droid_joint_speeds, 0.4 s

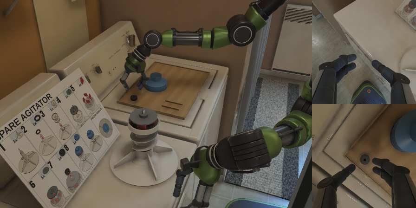R joints -12 34 55 17 -49 142, 729 -71 82, 11 -9 -99, -76 -65 -3, 39, tips 0 -29 146, 12 27 147, -12 27 146. L joints 57 -5 113 47 -93 69, 401 520 137, 39 31 -87, 62 -79 0, 36, tips 0 27 146, 12 -26 147, -12 -26 147. Torso joints 812. Base. Camera 341 1038 776, 21 -80 -56, -97 -26 1

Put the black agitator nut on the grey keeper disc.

[0.00, 0.03, -0.12, 0.01, 0.08, -0.03, 0.69, 0.000, 0.000, 0.000, 0.000, 0.000, 0.000, 0.000, 0.000, 0.000, 0.00, 0.00, 0.00, 0.00, 0.00, 0.00, 0.71, 0.000, 0.000, 0.000, 0.000, 0.000, 0.000, 0.000, 0.000, 0.000, 0.000, 0.000, 0.000, 0.000]
